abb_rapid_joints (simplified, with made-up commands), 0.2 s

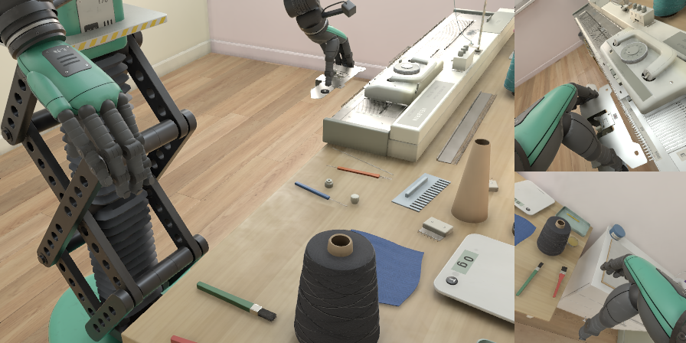R joints 86 90 -94 130 -126 56 -128, 421 -308 287, 0 0 -100, 100 0 0, 96, tips 15 -12 123, 21 106 124, 4 106 125, -13 107 122, -28 104 102. L joints 41 96 -93 121 25 -68 157, 244 513 99, 18 1 -98, 9 -100 1, 96, tips 15 14 122, 21 -106 124, 4 -103 125, -13 -105 121, -28 -101 104. Torso joints 330. Camera 897 -633 586, -54 68 -50, 79 61 -4
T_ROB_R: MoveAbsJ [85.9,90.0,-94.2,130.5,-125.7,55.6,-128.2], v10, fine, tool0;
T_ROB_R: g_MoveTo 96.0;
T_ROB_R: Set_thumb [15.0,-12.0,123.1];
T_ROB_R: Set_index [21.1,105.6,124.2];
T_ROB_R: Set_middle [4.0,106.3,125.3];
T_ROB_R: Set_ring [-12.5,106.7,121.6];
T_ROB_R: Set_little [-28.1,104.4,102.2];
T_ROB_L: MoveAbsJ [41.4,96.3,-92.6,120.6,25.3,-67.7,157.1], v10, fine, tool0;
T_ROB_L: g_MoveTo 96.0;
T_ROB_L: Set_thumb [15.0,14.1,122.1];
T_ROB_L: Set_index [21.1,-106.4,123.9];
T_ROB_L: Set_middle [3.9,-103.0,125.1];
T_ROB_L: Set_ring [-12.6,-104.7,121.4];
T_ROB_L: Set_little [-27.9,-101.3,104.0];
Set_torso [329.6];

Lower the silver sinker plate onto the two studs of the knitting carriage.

T_ROB_L: MoveAbsJ [40.1,98.8,-93.1,115.5,25.4,-60.4,155.1], v300, fine, tool0;
T_ROB_L: g_MoveTo 89.2;
T_ROB_L: Set_thumb [13.0,-13.0,125.1];
T_ROB_L: Set_index [20.9,-80.8,128.8];
T_ROB_L: Set_middle [4.4,-97.0,125.4];
T_ROB_L: Set_ring [-12.4,-94.9,123.3];
T_ROB_L: Set_little [-27.9,-100.7,104.4];
